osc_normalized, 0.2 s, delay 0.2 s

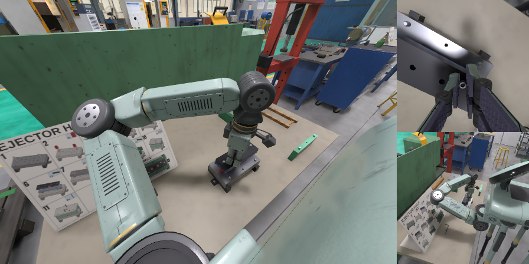R 376 -301 132, 0 0 -100, -47 88 0, 8. Base. Camera 224 -47 505, 61 -42 -67, -57 -82 0

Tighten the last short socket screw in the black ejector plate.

[0.005, -0.002, 0.002, -0.001, -0.001, 0.324, 0.75, 0.000, 0.000, 0.000]
